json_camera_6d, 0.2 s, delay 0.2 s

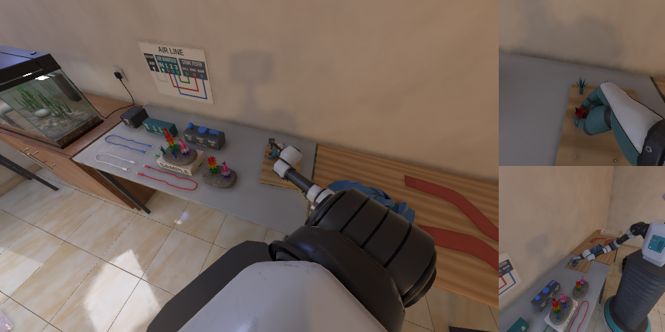R 117 -57 920, -48 35 80, 43 -70 56, 1, tips 15 34 124, 16 57 125, 6 43 69, -10 41 62, -21 39 56. Base. Head -40 51. Camera 705, 0 -63 -78
{"arm": {"position": [0.117, -0.057, 0.920], "rotation": [-0.764, -0.618, -0.187, 0.432, -0.704, 0.563], "gripper": 0.001, "thumb": [0.015, 0.034, 0.124], "index": [0.016, 0.057, 0.125], "middle": [0.006, 0.043, 0.069], "ring": [-0.010, 0.041, 0.062], "little": [-0.021, 0.039, 0.056]}, "base": [0.000, 0.000, 0.000], "head": [-0.691, 0.884]}

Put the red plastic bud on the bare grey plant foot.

{"arm": {"position": [0.118, -0.060, 0.918], "rotation": [-0.764, -0.618, -0.187, 0.432, -0.704, 0.563], "gripper": 0.000, "thumb": [0.015, 0.038, 0.123], "index": [0.017, 0.053, 0.124], "middle": [0.006, 0.043, 0.068], "ring": [-0.010, 0.042, 0.059], "little": [-0.021, 0.040, 0.055]}, "base": [0.000, 0.000, 0.000], "head": [-0.691, 0.883]}
